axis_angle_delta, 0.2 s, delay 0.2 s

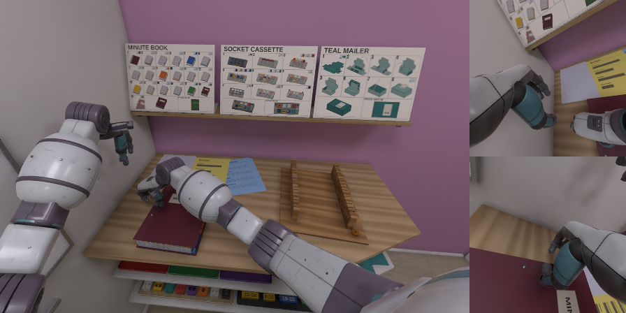R 859 2 55, 6 4 -100, 79 61 7, 16, tips 26 33 134, 26 84 135, 9 54 93. L 922 44 282, 6 -2 -100, -98 20 -6, 52, tips 21 -22 153, 30 -94 154, 6 -94 154. Base. Head -26 34. Camera 123 -35 737, 75 -36 -56, -44 -90 0

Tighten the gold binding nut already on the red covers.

right position: 0.4 -2.9 0.0; rotation: 0.55 0.40 -0.73 0.2; thumb: -0.2 0.0 0.0; index: 0.0 0.0 -0.1; middle: 0.0 0.0 0.0
left position: 0.0 -0.3 0.0; rotation: 0.82 0.39 -0.41 0.1; gripper: 5.2; thumb: 0.0 0.0 0.0; middle: 0.0 0.0 0.0
base: 0.0 0.0 -0.1
